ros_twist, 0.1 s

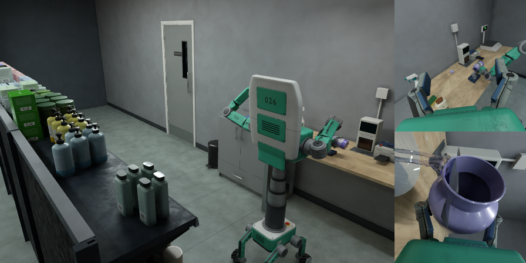R 692 -76 130, 92 -38 -8, 2 -15 99, 84. L 393 392 560, 75 -65 -14, -64 -76 7, 116. Base. Camera -1678 -1292 1109, 54 77 -34, 82 -58 -1

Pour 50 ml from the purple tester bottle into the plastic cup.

right_twist: {linear: {x: 0.000, y: 0.000, z: 0.010}, angular: {x: 0.00, y: 0.00, z: 0.00}}
right_gripper: {position: 0.074}
left_twist: {linear: {x: 0.000, y: 0.000, z: 0.000}, angular: {x: 0.00, y: 0.00, z: 0.00}}
left_gripper: {position: 0.116}
cmd_vel: {linear: {x: 0.000, y: 0.000}, angular: {z: 0.00}}
